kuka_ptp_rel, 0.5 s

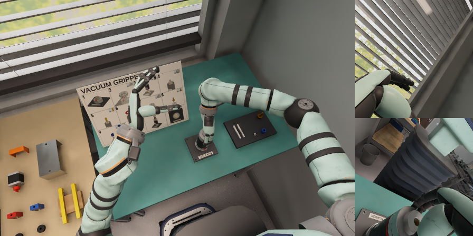R joints 74 38 -80 71 154 -108 -78, 432 -124 151, 0 -1 -100, -91 41 -1, 49, tips 13 7 105, 18 68 105, 4 69 105. L joints 38 25 -11 129 49 -49 107, 446 44 540, 15 -98 12, -93 -18 -31, 81, tips 13 10 103, 18 -89 104, 3 -89 105. Torso joints 378. Base. Camera 182 134 953, 40 -19 -90, -35 -93 4

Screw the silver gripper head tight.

R: PTP_REL {A1 -5.52, A2 16.57, A3 0.28, A4 22.76, A5 -23.02, A6 47.35, A7 32.95}
R: GRIP(34.4)
L: PTP_REL {A1 0.22, A2 -0.05, A3 -0.02, A4 -0.13, A5 0.00, A6 -0.13, A7 0.08}
SET_torso({t1 -0.8})
